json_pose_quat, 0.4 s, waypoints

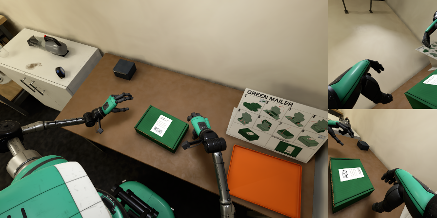R 564 -95 205, 7 25 -97, 72 66 22, 73, tips 15 2 125, 21 91 126, 4 91 125, -12 91 122, -27 89 109. L 520 274 179, 76 -43 -50, -48 15 -86, 73, tips 15 -2 125, 24 -90 126, 7 -90 126, -10 -41 66, -21 -39 59. Base. Camera 240 -224 1027, 36 32 -87, 56 -83 -7
{"right": {"position": [0.564, -0.095, 0.205], "rotation": [0.019, -0.390, -0.911, -0.130], "gripper": 0.073, "thumb": [0.015, 0.002, 0.125], "index": [0.021, 0.091, 0.126], "middle": [0.004, 0.091, 0.125], "ring": [-0.012, 0.091, 0.122], "little": [-0.027, 0.089, 0.109]}, "left": {"position": [0.520, 0.274, 0.179], "rotation": [0.229, -0.476, 0.723, -0.446], "gripper": 0.073, "thumb": [0.015, -0.002, 0.125], "index": [0.024, -0.090, 0.126], "middle": [0.007, -0.090, 0.126], "ring": [-0.010, -0.041, 0.066], "little": [-0.021, -0.039, 0.059]}, "base": [0.000, 0.000, 0.000]}

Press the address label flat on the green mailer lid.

{"right": {"position": [0.564, -0.094, 0.204], "rotation": [0.020, -0.390, -0.912, -0.127], "ring": [-0.012, 0.092, 0.122], "little": [-0.027, 0.093, 0.108]}, "left": {"position": [0.521, 0.275, 0.177], "rotation": [0.229, -0.478, 0.721, -0.447], "thumb": [0.015, -0.003, 0.125], "little": [-0.021, -0.040, 0.059]}}
